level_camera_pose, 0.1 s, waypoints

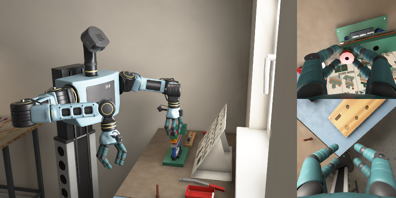R -150 590 1218, 9 98 -15, -84 -1 -54, 31, tips 19 -24 131, 19 24 131, -19 24 131, -19 -24 131. L 118 624 1642, -1 100 0, 48 0 87, 28, tips 19 22 131, 19 -22 131, -19 -22 131, -19 22 131. Base. Camera 1581, 0 26 96, 100 2 0
R463647554509598485416499446031t500500500i500500500m500500500r500500500 L529656660499600500548500587028t500500500i500500500m500500500r500500500 B500500500

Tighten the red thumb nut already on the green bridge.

R463647555509599485416500446032 L529656660499600500549500587019t500496500i500505500m500504500r500495500
